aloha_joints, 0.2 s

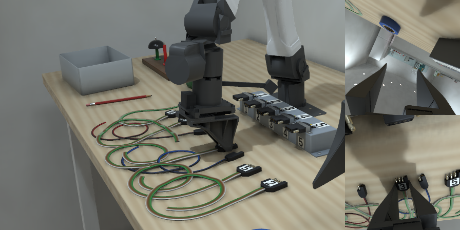R joints 30 13 115 47 93 28, 309 -141 13, 11 1 -99, -3 100 0, 29. L joints -8 -44 167 -17 79 12, 355 297 101, 96 -7 -28, -1 97 -26, 75. Camera 744 835 459, -30 -89 -33, -93 35 -9
[-0.135, -0.763, 2.917, -0.291, 1.375, 0.218, 1.00, 0.526, 0.226, 2.002, 0.818, 1.618, 0.495, 0.39]

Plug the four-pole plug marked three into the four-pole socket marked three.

[-0.135, -0.763, 2.917, -0.291, 1.375, 0.218, 1.00, 0.526, 0.220, 2.007, 0.818, 1.620, 0.495, 0.25]
